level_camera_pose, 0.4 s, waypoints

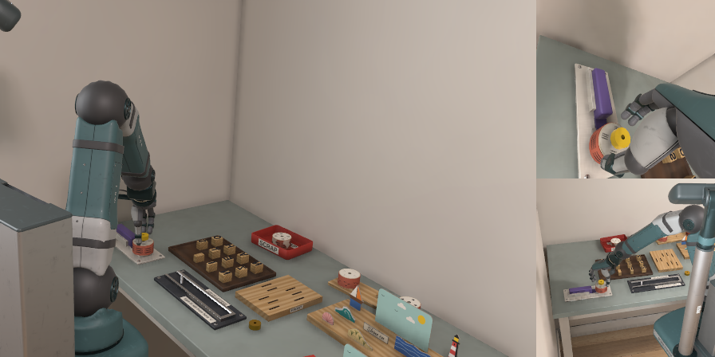R -279 727 1577, 0 100 -1, 6 1 100, 59, tips 15 10 124, 21 84 125, 4 84 125. Camera 1589, 3 33 95, 100 -8 0
R430682644500600499506501600059t500500500i500500500m500500500

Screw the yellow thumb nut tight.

R431674645529595491464519591059i500501500
